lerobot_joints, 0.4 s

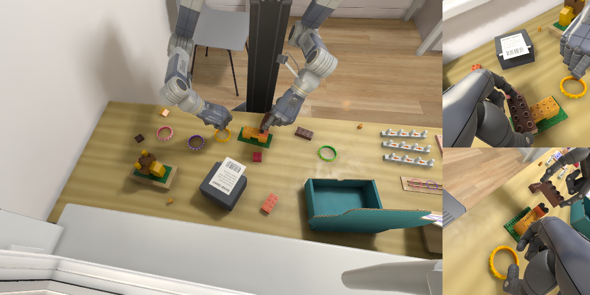R joints 56 27 -66 88 63 -96 -81, 387 -149 825, -2 0 -100, -16 99 1, 12, tips 18 28 106, 17 66 108, 6 44 74, -10 40 66, -21 40 59. L joints 60 -17 -61 115 16 -77 -11, 381 33 874, -11 -39 -91, -96 28 0, 39, tips 15 -9 124, 15 -82 126, 6 -45 63, -10 -42 56, -22 -42 51. Torso joints 617. Base. Camera 869 -10 1521, -48 -14 -87, -16 98 -7
{"right_j1.pos": 55.9, "right_j2.pos": 27.3, "right_j3.pos": -66.3, "right_j4.pos": 88.3, "right_j5.pos": 62.6, "right_j6.pos": -96.3, "right_j7.pos": -81.3, "right_grip.pos": 12, "right_thumb_x.pos": 17.7, "right_thumb_y.pos": 27.9, "right_thumb_z.pos": 106.3, "right_index_x.pos": 17.4, "right_index_y.pos": 65.5, "right_index_z.pos": 107.9, "right_middle_x.pos": 6.5, "right_middle_y.pos": 43.7, "right_middle_z.pos": 74.1, "right_ring_x.pos": -10.0, "right_ring_y.pos": 40.4, "right_ring_z.pos": 65.8, "right_little_x.pos": -21.1, "right_little_y.pos": 39.5, "right_little_z.pos": 59.3, "left_j1.pos": 59.5, "left_j2.pos": -16.8, "left_j3.pos": -61.5, "left_j4.pos": 115.4, "left_j5.pos": 16.3, "left_j6.pos": -76.5, "left_j7.pos": -10.6, "left_grip.pos": 41, "left_thumb_x.pos": 14.9, "left_thumb_y.pos": -9.0, "left_thumb_z.pos": 124.3, "left_index_x.pos": 15.2, "left_index_y.pos": -82.3, "left_index_z.pos": 125.5, "left_middle_x.pos": 6.1, "left_middle_y.pos": -44.6, "left_middle_z.pos": 62.9, "left_ring_x.pos": -9.7, "left_ring_y.pos": -42.0, "left_ring_z.pos": 56.1, "left_little_x.pos": -22.0, "left_little_y.pos": -41.9, "left_little_z.pos": 50.6, "t1.pos": 616.9, "forward.pos": 0.0, "left.pos": 0.0, "turn_left.pos": 0.0}

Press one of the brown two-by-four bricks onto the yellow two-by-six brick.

{"right_j1.pos": 55.9, "right_j2.pos": 27.3, "right_j3.pos": -66.3, "right_j4.pos": 88.4, "right_j5.pos": 62.6, "right_j6.pos": -96.4, "right_j7.pos": -81.3, "right_grip.pos": 12, "right_thumb_x.pos": 17.7, "right_thumb_y.pos": 27.9, "right_thumb_z.pos": 106.3, "right_index_x.pos": 17.2, "right_index_y.pos": 65.4, "right_index_z.pos": 107.8, "right_middle_x.pos": 6.5, "right_middle_y.pos": 43.0, "right_middle_z.pos": 73.6, "right_ring_x.pos": -10.0, "right_ring_y.pos": 40.4, "right_ring_z.pos": 65.8, "right_little_x.pos": -21.5, "right_little_y.pos": 39.5, "right_little_z.pos": 58.7, "left_j1.pos": 58.6, "left_j2.pos": -18.9, "left_j3.pos": -67.8, "left_j4.pos": 111.5, "left_j5.pos": 8.6, "left_j6.pos": -68.8, "left_j7.pos": -2.9, "left_grip.pos": 25, "left_thumb_x.pos": 16.0, "left_thumb_y.pos": -22.1, "left_thumb_z.pos": 123.3, "left_index_x.pos": 16.1, "left_index_y.pos": -69.3, "left_index_z.pos": 124.3, "left_middle_x.pos": 6.1, "left_middle_y.pos": -44.6, "left_middle_z.pos": 62.8, "left_ring_x.pos": -9.8, "left_ring_y.pos": -42.1, "left_ring_z.pos": 56.0, "left_little_x.pos": -21.6, "left_little_y.pos": -41.5, "left_little_z.pos": 50.8, "t1.pos": 617.2, "forward.pos": 0.0, "left.pos": -0.2, "turn_left.pos": 0.0}
